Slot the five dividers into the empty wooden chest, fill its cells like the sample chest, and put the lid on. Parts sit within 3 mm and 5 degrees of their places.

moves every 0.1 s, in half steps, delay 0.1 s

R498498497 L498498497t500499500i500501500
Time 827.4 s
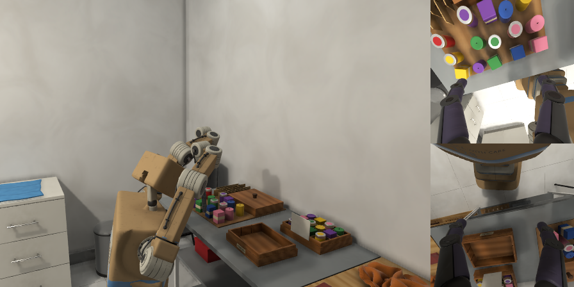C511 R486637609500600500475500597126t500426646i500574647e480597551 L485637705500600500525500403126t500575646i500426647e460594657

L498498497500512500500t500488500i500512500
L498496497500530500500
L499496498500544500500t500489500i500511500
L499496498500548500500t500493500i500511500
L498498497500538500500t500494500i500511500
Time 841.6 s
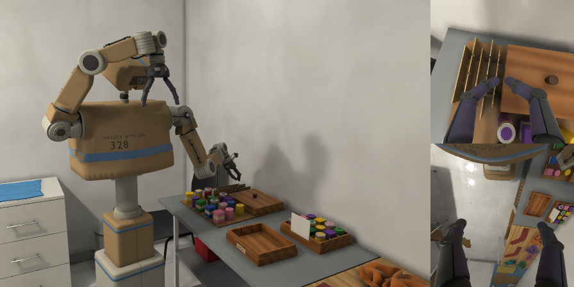C511 R447529595508599489579500561126t500426646i500574647e387491584 L532657761543586529565493424008t500513646i500488647e487620680

L468474509498518518500
L476480507497514514500
L483484504498510508500
hold
hold
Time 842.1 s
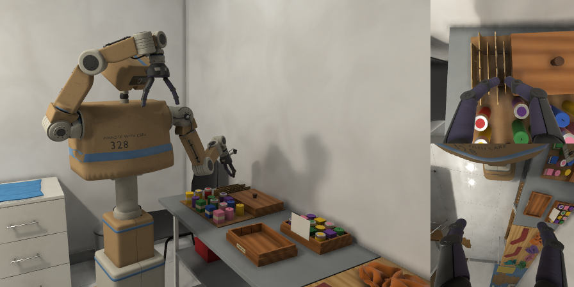C511 R447529595508599489579500561126t500426646i500574647e387491584 L526652763535591522554500416008t500513646i500488647e484619689

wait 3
L496496501
hold
hold
L504514509501500502500
L510534519
L518558534
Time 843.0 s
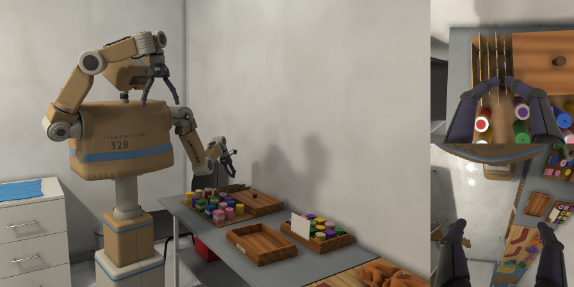C511 R447529595509599489579500561126t500426646i500574647e387491584 L526655764534591522554501416008t500513646i500488647e484619689

L522570541500500500500
L518566534
L509550518
L502532506
L498516501
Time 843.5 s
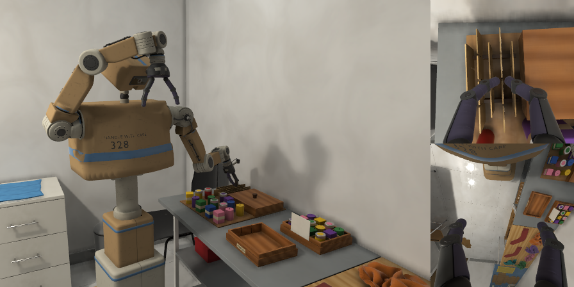C511 R447529596508599489579500561126t500426646i500574647e387491584 L531671772534592522554500416008t500513646i500488647e484617696

L497508499
hold
L498500501
hold
hold
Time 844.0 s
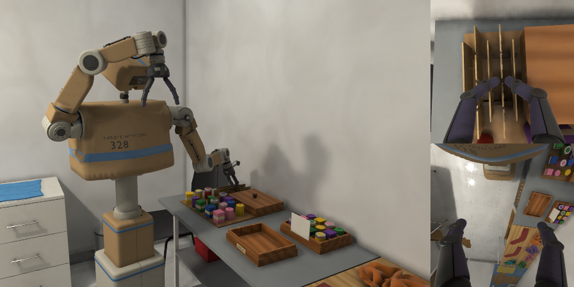C511 R447529595508599489579500561126t500426646i500574647e387491584 L531673772534592522554501416008t500513646i500488647e484617696

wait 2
L497508499
L498520501
L498524501
L498518501
L497510499
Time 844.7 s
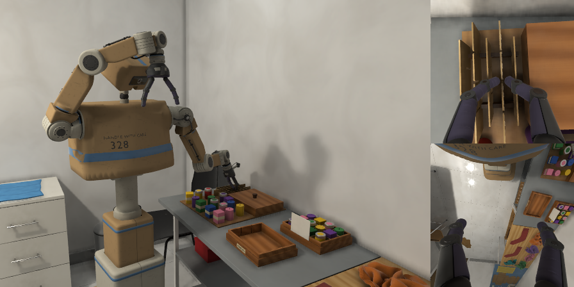C511 R447529595509599489579500561126t500426646i500574647e387491584 L531677772534592522554500416008t500513646i500488647e484617697

hold
hold
hold
Lt500495500i500505500
hold
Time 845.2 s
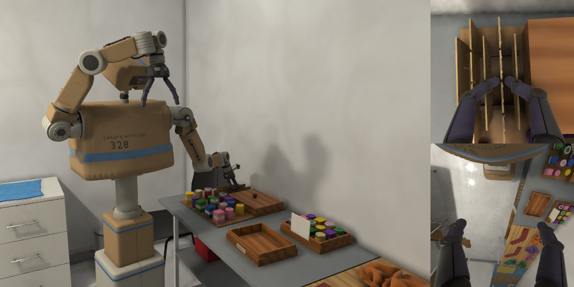C511 R447529595509599489579500561126t500426646i500574647e387491584 L531678772534591522554501416007t500512646i500488647e484617697

Lt500495500i500505500
hold
Lt500489494i500517491
Lt500478487i500532479e521492498
L498496501t500471480i500541468e537486495
Le543482496
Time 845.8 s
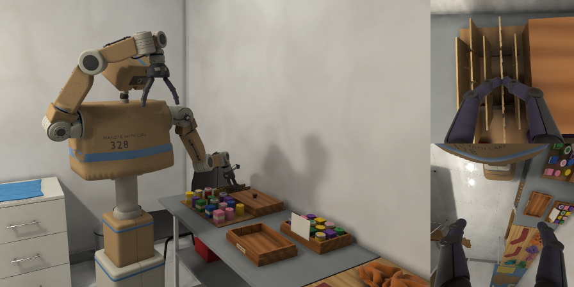C511 R447529595509599489579500561126t500426646i500574647e387491584 L531678772534591522554501416000t500507645i500493646e485616697

Le538482499
Lt500473482i500540470e538478503
L497490499e532480505
L497474499
L497454499
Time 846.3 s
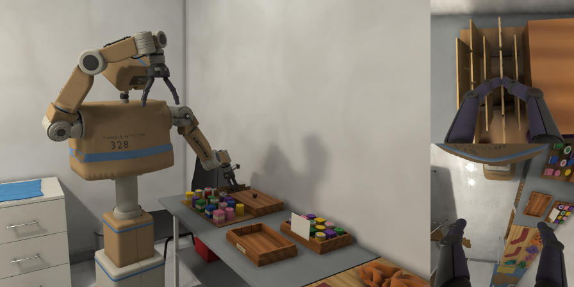C511 R447529595508599489579500561126t500426646i500574647e387491584 L531678772534591522554500416000t500506645i500493646e495612695

L496438501498500501500
L496424501
L497424499
L498430487500504500500
L501440461500514500500
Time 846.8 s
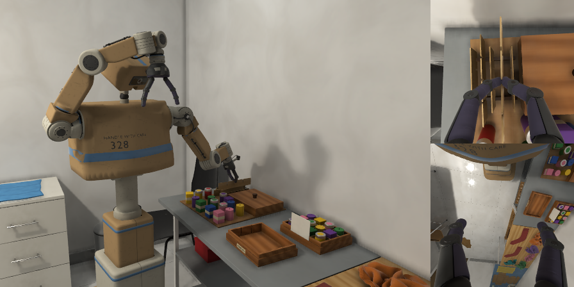C511 R447529595508599489579500561126t500426646i500574647e387491584 L531663772534592522554500416000t500506645i500493646e493613696

L504460430499524498500
L505476406499530498500
L506488393498532501500
L507496387498534501500
L505498389497534499500
